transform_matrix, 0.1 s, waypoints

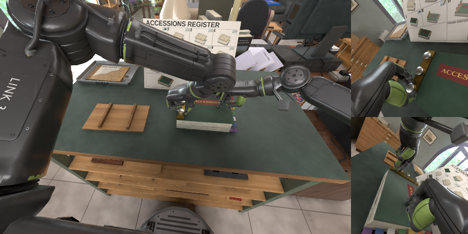R 496 -116 68, 7 35 -93, 20 91 36, 0, tips 21 44 80, 17 51 125, 6 44 75, -10 40 66, -20 34 61. L 446 27 81, 0 1 -100, -55 -84 0, 16, tips 16 -33 124, 23 -63 125, 6 -65 125, -10 -40 64, -21 -39 58. Base. Head 7 49. Camera 99 8 441, 65 8 -75, 12 -99 0
right matrix: -0.977 0.198 0.074 0.496 0.211 0.913 0.350 -0.116 0.002 0.358 -0.934 0.068; gripper: 0.000; thumb: 0.021 0.044 0.080; index: 0.017 0.051 0.125; middle: 0.006 0.044 0.075; ring: -0.010 0.040 0.066; little: -0.020 0.034 0.061
left matrix: 0.838 -0.545 -0.003 0.446 -0.545 -0.838 0.006 0.027 -0.006 -0.003 -1.000 0.081; gripper: 0.016; thumb: 0.016 -0.033 0.124; index: 0.023 -0.063 0.125; middle: 0.006 -0.065 0.125; ring: -0.010 -0.040 0.064; little: -0.021 -0.039 0.058
base: 0.000 0.000 0.000
head: 0.120 0.852

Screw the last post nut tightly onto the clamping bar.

right matrix: -0.977 0.204 0.068 0.495 0.215 0.918 0.334 -0.117 0.005 0.341 -0.940 0.058; index: 0.017 0.049 0.125; middle: 0.006 0.043 0.074
left matrix: 0.504 -0.864 -0.003 0.446 -0.864 -0.504 0.003 0.028 -0.004 0.001 -1.000 0.082; gripper: 0.002; thumb: 0.016 -0.043 0.121; index: 0.023 -0.058 0.124; middle: 0.006 -0.058 0.123; ring: -0.010 -0.040 0.061; little: -0.020 -0.039 0.055
head: 0.117 0.850
